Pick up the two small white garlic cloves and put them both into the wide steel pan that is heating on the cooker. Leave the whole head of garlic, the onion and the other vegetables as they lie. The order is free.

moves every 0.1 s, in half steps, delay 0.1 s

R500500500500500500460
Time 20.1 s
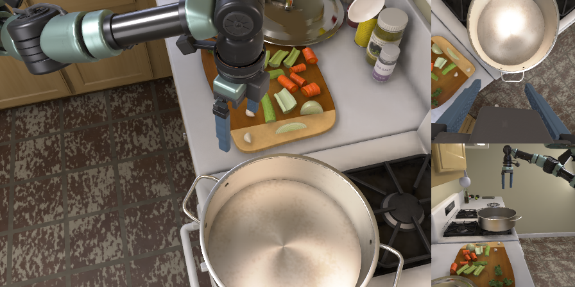C557 R506652355500600500446500416080e436613369

R502512514500502500500
R506530538500506500500
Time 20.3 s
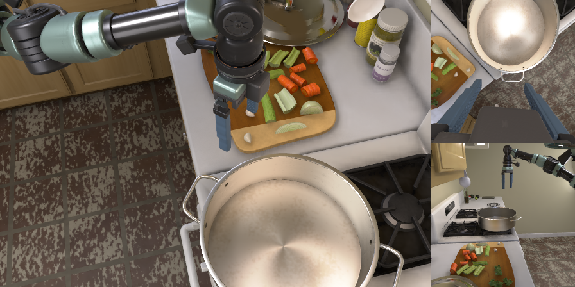C557 R506652355500600500446500416070e436613369

R508546559500510500500
R510556576500514500500
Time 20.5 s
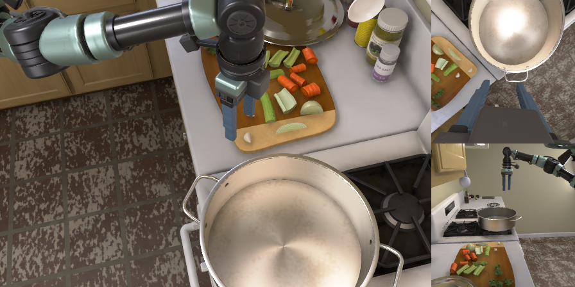C557 R507657360500600500444500417042e435613367

R512562583500516500500
R512564583500518500500
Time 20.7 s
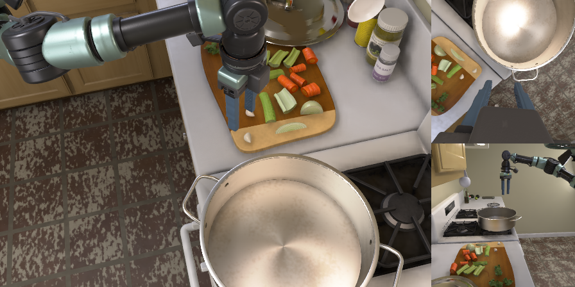C557 R508663369500600500439500421040e434614366

R510564581500518500500
R510564581503518500500e522530504
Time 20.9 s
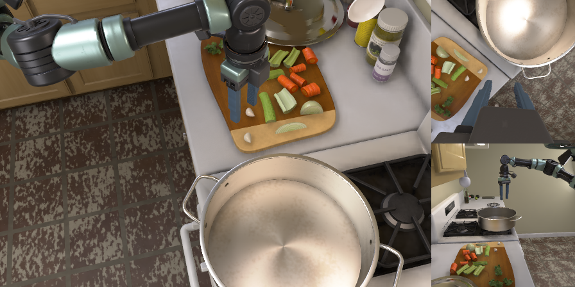C557 R509670378500600499434500425040e435616366

R512562583503520500500e528534509
R512562583500520500500e529528518
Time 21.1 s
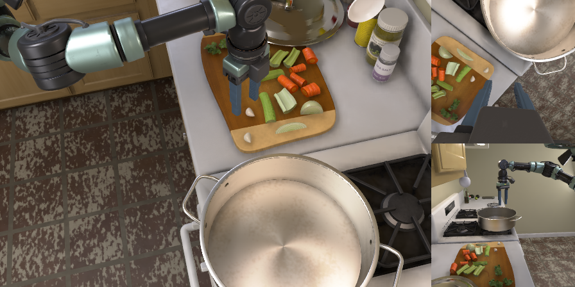C557 R510677387500600500429500430040e437619366

R512564583500520500500
R510566581500520500500
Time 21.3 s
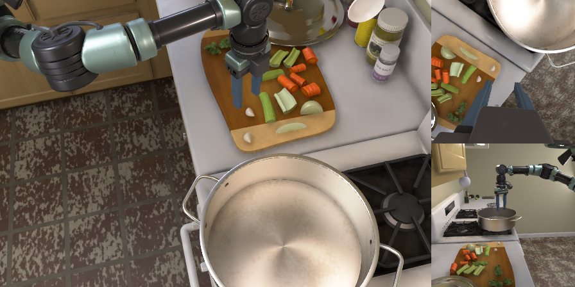C557 R512684396500600500424500436040e441622368

R511566577500520500500
R511570574501520498500
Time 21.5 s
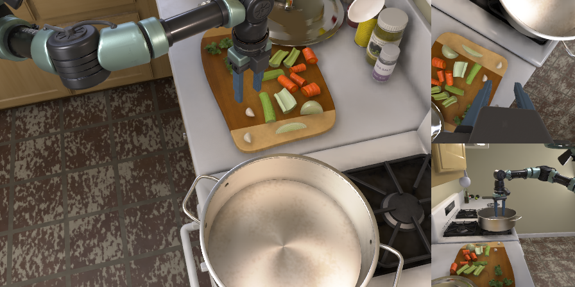C557 R513692405499600500419499442040e445625372

R511576571501518498500
R510580566500516500500
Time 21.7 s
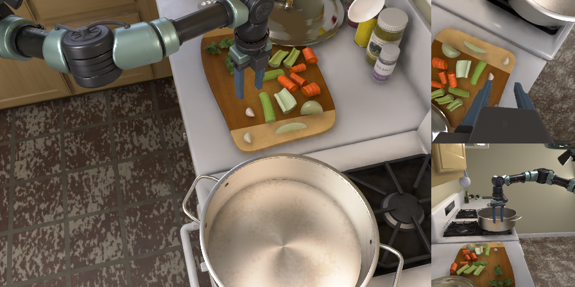C557 R514700413500600500415500448040e448628375

R508584555500516500500
R506590545500516500500
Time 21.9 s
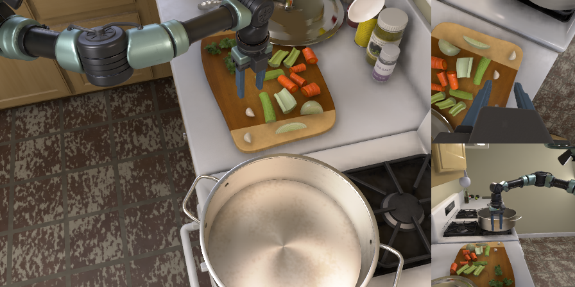C557 R515709421499600500412499453040e452633380

R502580530501512498500
R501562516501508498500
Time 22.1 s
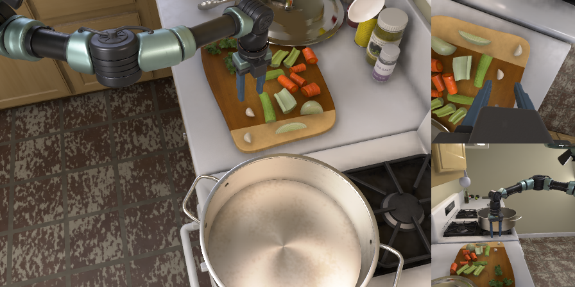C557 R516719425499600500409499459040e455638383

R501536506
R502514501
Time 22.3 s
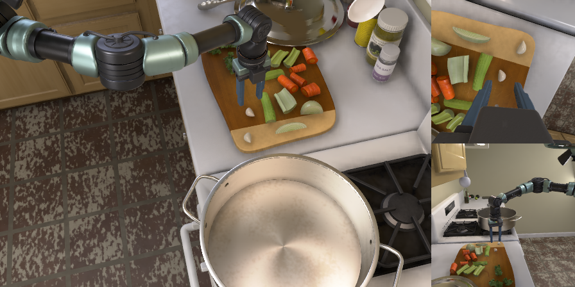C557 R516725426500600500408500461040e455642385

hold
hold
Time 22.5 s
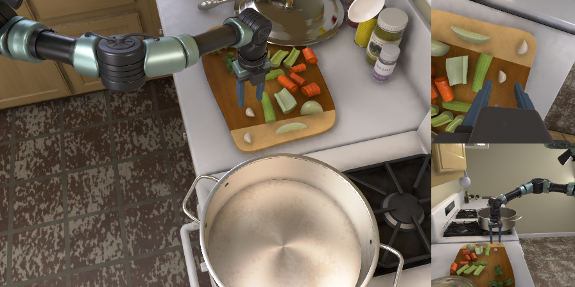C557 R516726426500600500408500461040e456643385

R500504500500500500497
R500526500500502500500
R499548504500504500500
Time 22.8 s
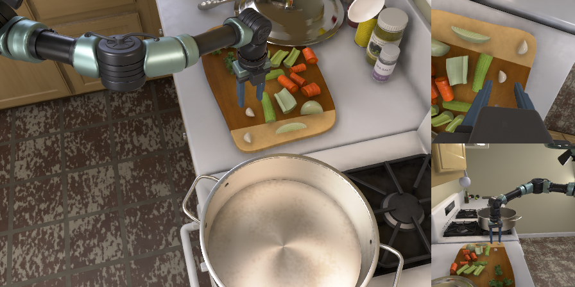C557 R516726426500600500408500461040e456643385

R499554504500504500497
R500550503
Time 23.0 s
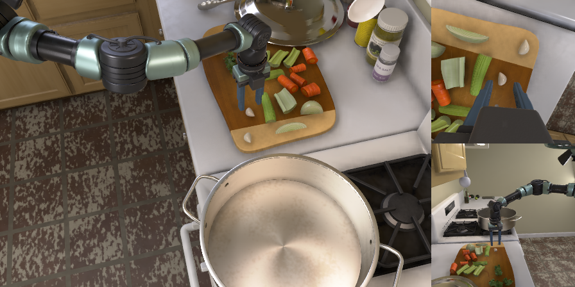C557 R516731427500600500407500462037e456646386

R499538502498500499497
R500526500
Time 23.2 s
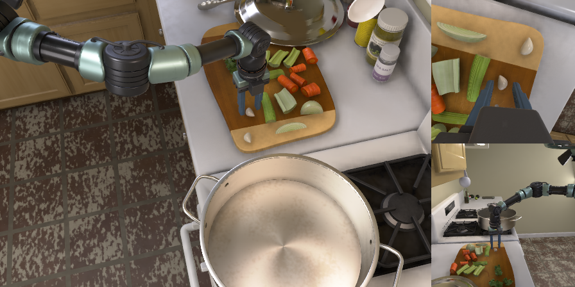C557 R516737427500600500407500463034e457649387

hold
hold
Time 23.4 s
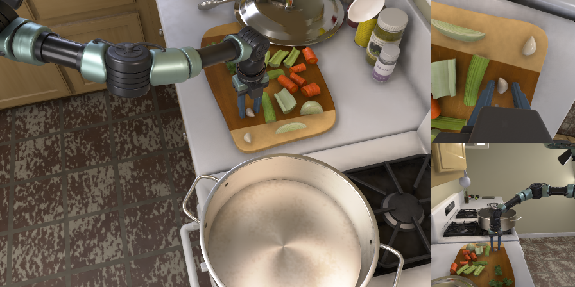C557 R516740427500600499407500463031e457651388

R500502500500500500497
hold
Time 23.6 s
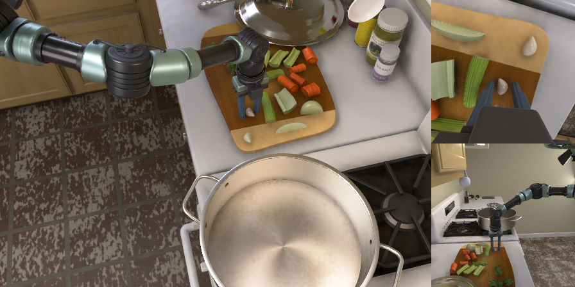C557 R516740427500600499407500463031e457651388

R500504500500500500497
hold
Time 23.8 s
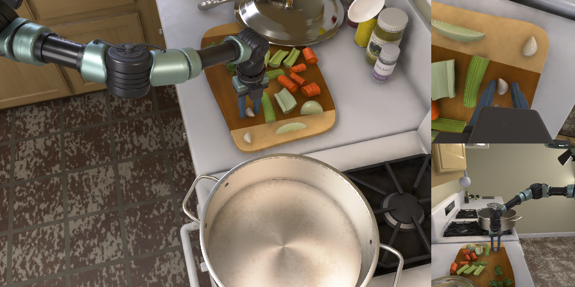C557 R516740427500600499407500463028e457651388

R500504500500500500497
hold
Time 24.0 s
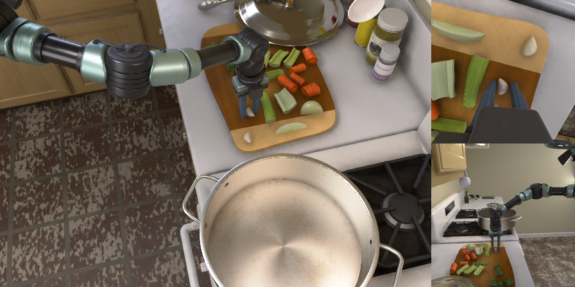C557 R516740427500600500407500463025e457651388

R500504500500500500497
hold
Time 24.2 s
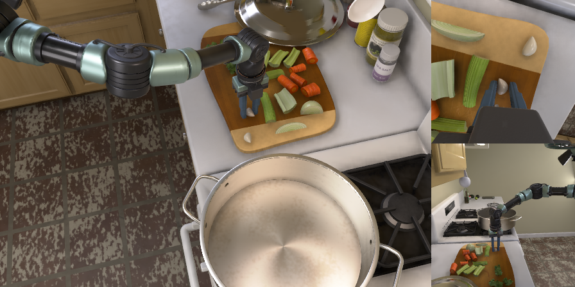C557 R516740427500600500407500463022e457651388

R500504500500500500497
hold
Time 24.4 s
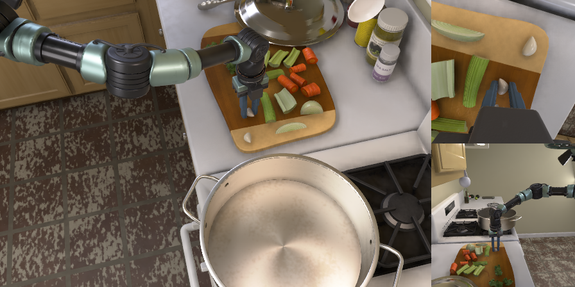C557 R516740427500600500407500463020e457651388

R500500500
R500488500500500500497
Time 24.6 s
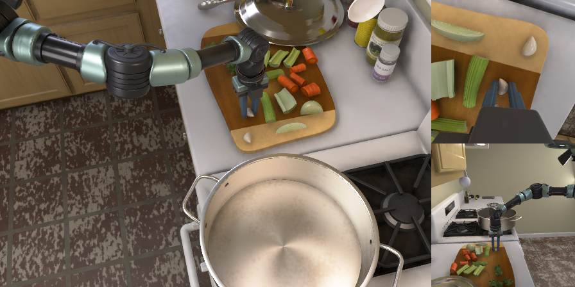C557 R516740427500600500407500463018e457651388

R501470498
R502450497
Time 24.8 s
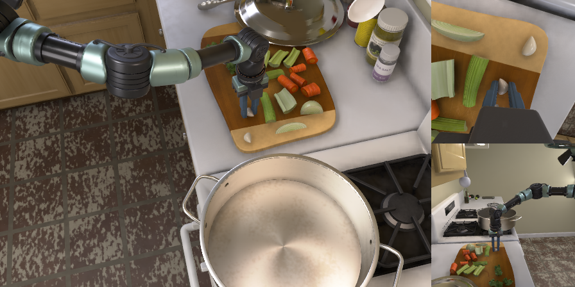C557 R516739427500600500407500463018e457650387

R501438496
R501442493
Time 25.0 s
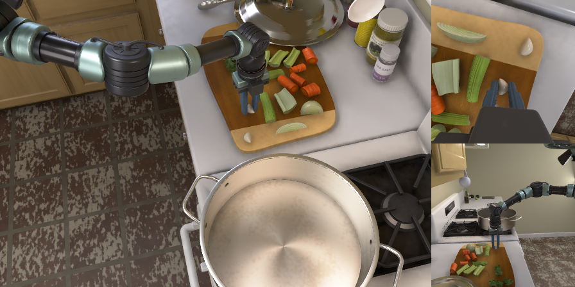C557 R516734426500600500407500463018e456647386

R500456490
R501476493
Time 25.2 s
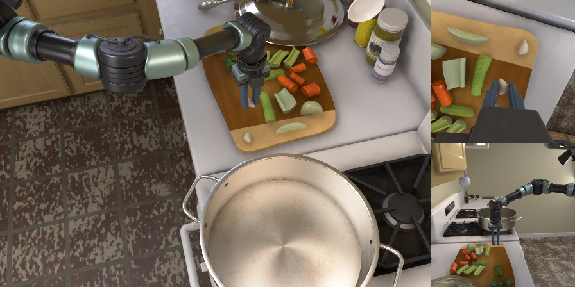C557 R516727426501600500407500463018e456644385

hold
R500500500
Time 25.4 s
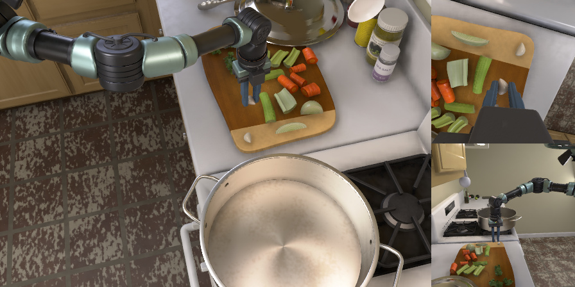C557 R516724425501600500407500463018e455642384

hold
R500496497
R500478480
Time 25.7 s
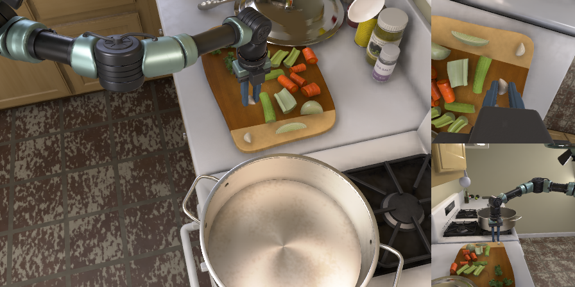C557 R516724425500600500407500463018e455642384

R502454458
R501438437
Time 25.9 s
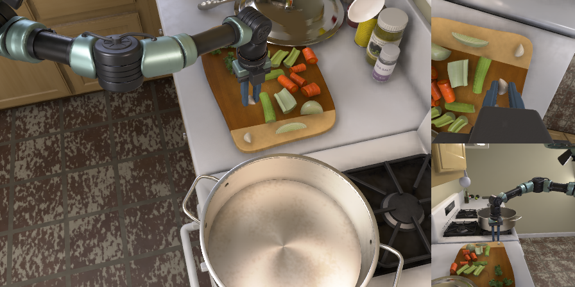C557 R516722423500600500407500463018e455641383

R499430426
R501434417
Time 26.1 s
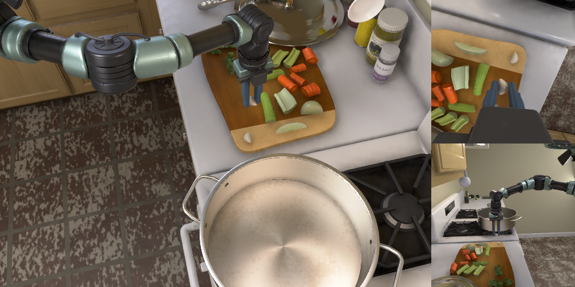C557 R516715416501600500407500463018e452637379

R501442410
R501454404502500501500
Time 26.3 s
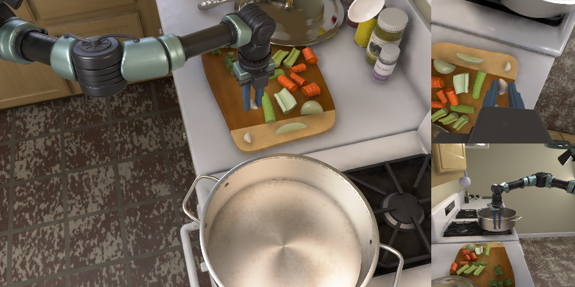C557 R516708407501600500407500463018e449634374

R501466397
R501480394
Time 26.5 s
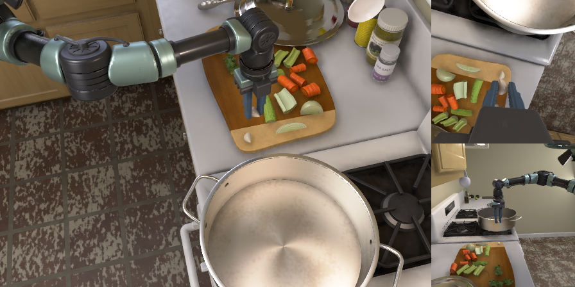C557 R516702397501600500407501463018e446632370

R501490394
R501500394
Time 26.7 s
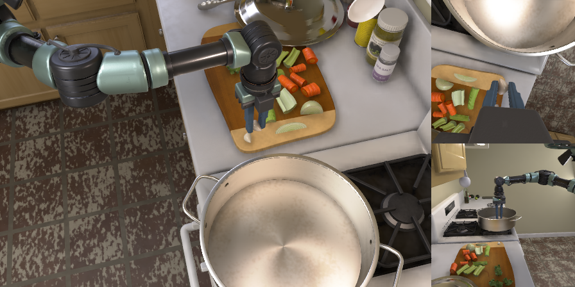C557 R516700385500600501407501463018e443631367

R501506394
R501522397
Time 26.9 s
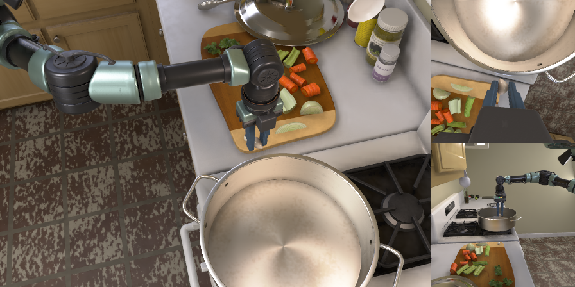C557 R516700373500600501407500463018e442632365

R501542404
R501568427
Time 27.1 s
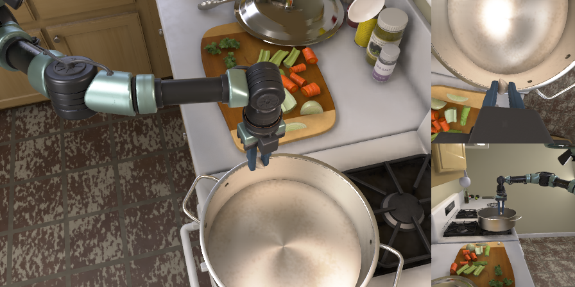C557 R516701362500600501407500463018e441635364

R502586448
R502592471
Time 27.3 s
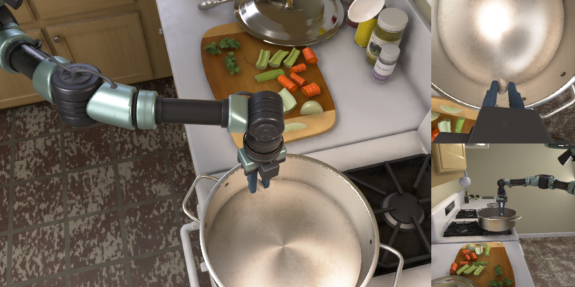C557 R516709353500600501407500463018e442640364

R501586488
R500568497
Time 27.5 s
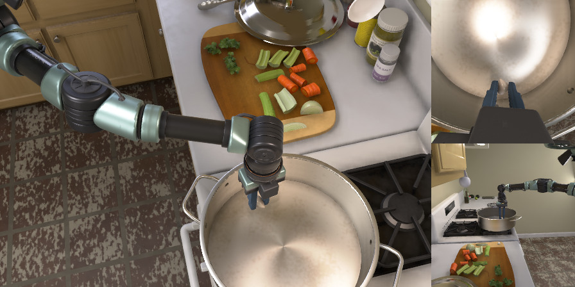C557 R517719350500600501407500463018e444646365

R500548500
R502526501
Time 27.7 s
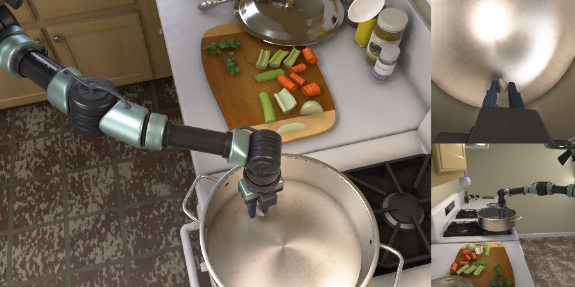C557 R516727349500600501407500463018e444651366

R502514501500500500522
hold
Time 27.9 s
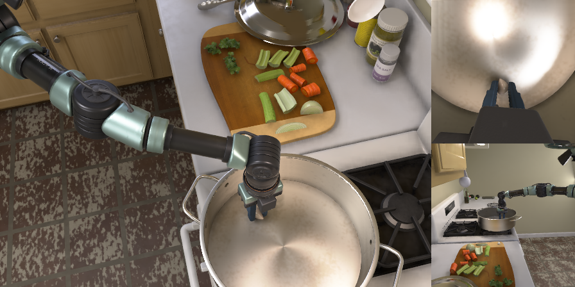C557 R517730349500600500407500463018e445652367

hold
hold
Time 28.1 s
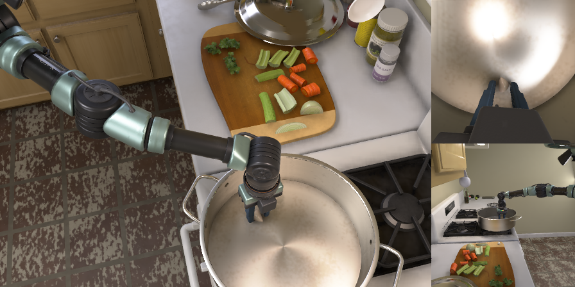C557 R517731349500600500407500463034e445653368

hold
hold
R500468500
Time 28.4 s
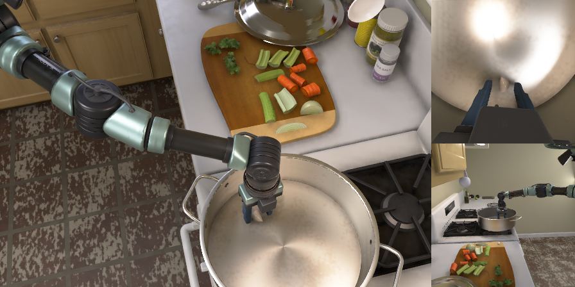C557 R517731349500600500407500463040e445653367

R499434502
R498410506500504500500
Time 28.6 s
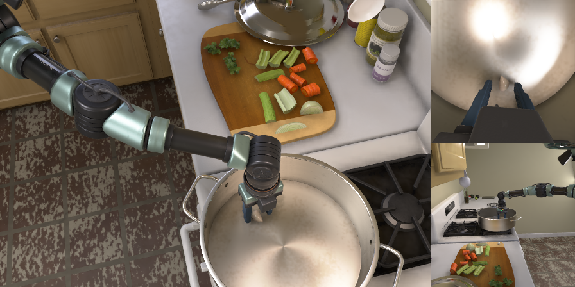C557 R517728349500600500407500463040e445651367

R499400517500506500500
R498406539500508500500
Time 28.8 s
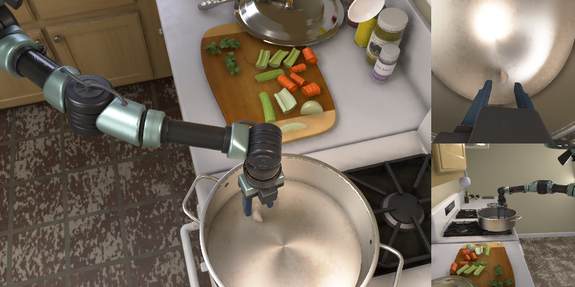C557 R517719350500600500407500464040e443646365

R497420563500512500500
R496444583500516503500e495450506
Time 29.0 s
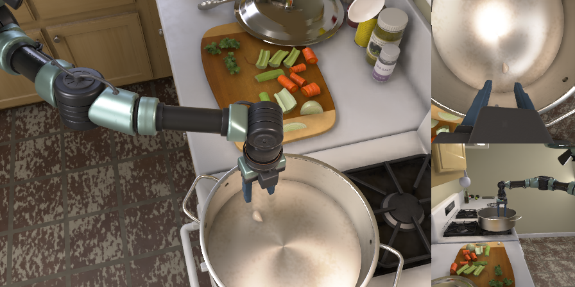C557 R517708354501600500406501467040e442639364

R497468599500518503500e499462512
R495486608500518500500
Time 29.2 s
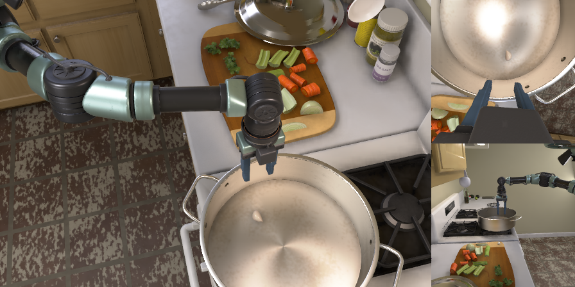C557 R516701363500600500404500472040e441634364

R495498608500518500500
R494506606502518501500
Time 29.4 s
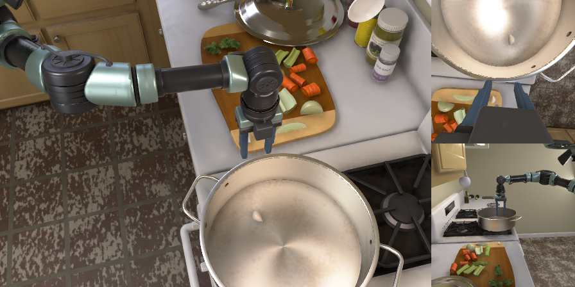C557 R515699375500600499402500479040e441631365

R495516605502518501500
R497538596500518500500
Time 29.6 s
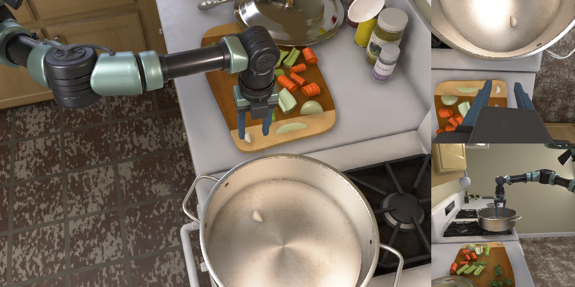C557 R515700386500600500401500486040e443630367

R496562583500518500500
R496584558501516498500
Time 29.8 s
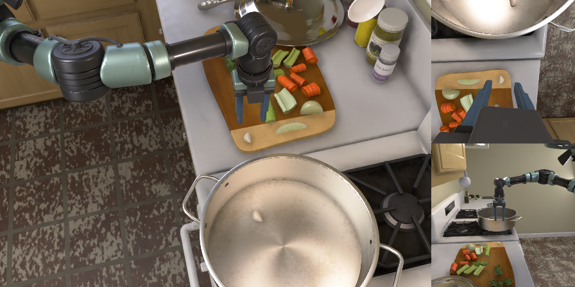C557 R514704397499600499400499493040e445630370

R497594533501514498500
R499580514500510500500
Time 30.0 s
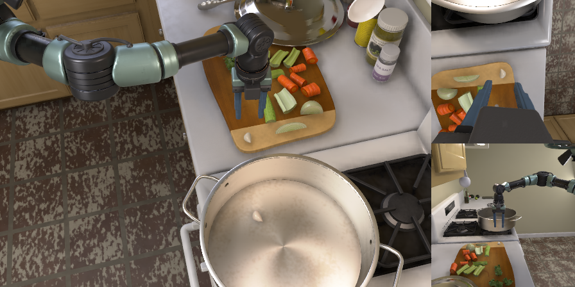C557 R514713404500600499400500499040e448634372

R502556504
R501530498
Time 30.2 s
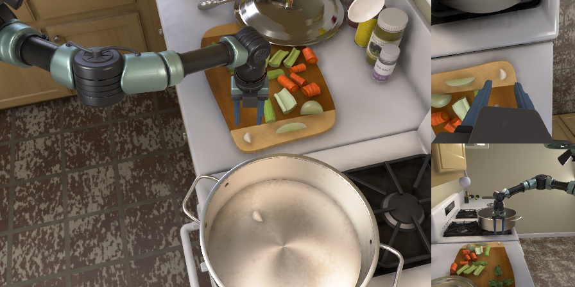C557 R514722406499600499400499503040e449639373

hold
hold
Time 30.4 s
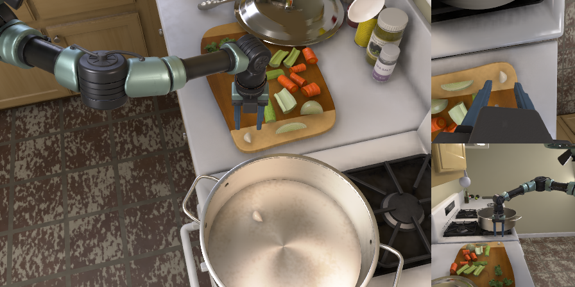C557 R514726406499600499400499503040e450641374

R500498500
hold
